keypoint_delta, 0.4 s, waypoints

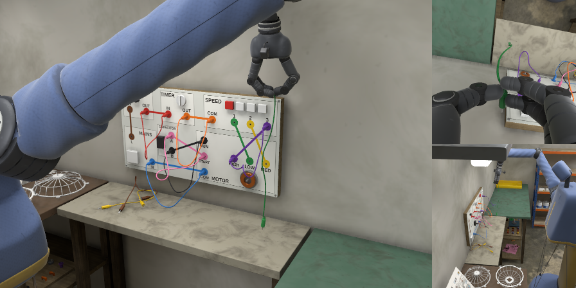R 159 228 1211, 10 98 19, -92 3 38, 0, tips 0 -13 159, 15 3 161, -15 12 161. Base. Camera 1526, 0 29 96, 100 1 0

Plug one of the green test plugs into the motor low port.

R500500500501499501501500501t500524481i500481486m500478487 B500500500
